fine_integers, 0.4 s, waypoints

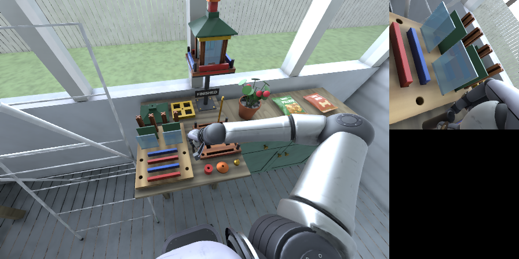R 453 -109 903, 0 0 -100, 90 43 0, 2, tips 13 30 104, 13 50 105, 5 38 53, -8 36 47. Base. Head -15 51. Camera 124 -22 1440, 61 -17 -78, -27 -96 0
45340,-10917,90296,16709,26580,66,188,1276,2959,10411,1306,5035,10531,523,3779,5299,-839,3581,4744,0,0,0,-2689,8897

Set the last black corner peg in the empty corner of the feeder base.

44246,-15373,87916,16733,26650,85,0,1360,4338,9930,1529,3724,9992,519,3784,5294,-835,3507,4808,-43,39,-1,-2683,8897
